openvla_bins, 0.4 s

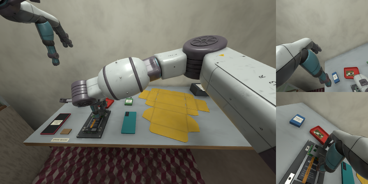R -226 129 575, 0 84 55, 3 -55 84, 24, tips 24 28 133, 25 89 135, 9 54 85. L -321 -173 391, -7 62 78, 13 78 -61, 119, tips 22 14 152, 30 -130 154, 6 -130 154. Base. Camera 1248, 0 -85 -52

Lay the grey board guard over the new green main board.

125 132 130 128 128 128 18 128 128 128 128 128 128 128 128 128 128 128 128 128 128 128 255 128 128 128 128 128 128 128 128 128 128 128 128
